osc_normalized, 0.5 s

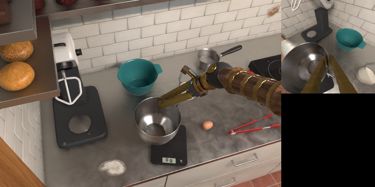R 691 137 200, 38 45 -81, 81 -59 5, 2. Camera 91 438 1098, 59 -18 -79, -29 -96 1

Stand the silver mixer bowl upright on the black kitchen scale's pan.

[-0.137, -0.296, -0.127, 0.001, 0.002, 0.110, 1.00]
